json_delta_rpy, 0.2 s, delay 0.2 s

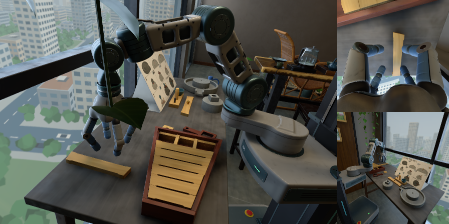R 632 49 97, -2 0 -100, 90 44 -1, 69, tips 0 -44 158, 44 0 158, 0 44 157, -44 0 157. Base. Camera 540 571 482, -11 -88 -46, -99 8 10

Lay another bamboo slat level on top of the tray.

{"arm": {"position": {"x": 4.0, "y": 1.5, "z": -15.6}}}
